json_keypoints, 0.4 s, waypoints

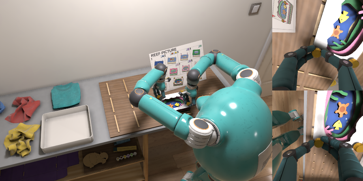R 283 -94 101, -2 0 -100, 94 -34 -2, 16, tips 0 -17 145, 12 16 146, -12 17 146. L 461 -12 100, 0 0 -100, -97 26 0, 15, tips 0 16 145, 12 -15 146, -12 -17 146. Base. Camera -181 785 1174, 52 -48 -71, -70 -71 -4
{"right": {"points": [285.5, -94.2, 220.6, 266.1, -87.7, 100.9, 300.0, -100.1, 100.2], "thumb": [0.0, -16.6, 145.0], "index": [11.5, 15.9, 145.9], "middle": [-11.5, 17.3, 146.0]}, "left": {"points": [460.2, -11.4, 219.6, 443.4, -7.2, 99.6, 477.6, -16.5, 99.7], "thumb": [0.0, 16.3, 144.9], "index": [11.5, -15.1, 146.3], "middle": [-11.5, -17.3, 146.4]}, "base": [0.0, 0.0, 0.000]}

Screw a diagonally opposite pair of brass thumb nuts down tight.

{"right": {"points": [286.2, -92.7, 220.5, 278.6, -82.5, 100.7, 288.5, -101.4, 100.4], "thumb": [0.0, -5.0, 140.1], "index": [11.5, 8.5, 143.4], "middle": [-11.5, 7.0, 142.4]}, "left": {"points": [460.8, -8.3, 219.6, 455.3, -0.5, 99.5, 466.3, -17.6, 99.6], "thumb": [0.0, 5.3, 140.9], "index": [11.5, -5.3, 143.2], "middle": [-11.5, -6.9, 142.8]}, "base": [0.0, 0.1, 0.000]}
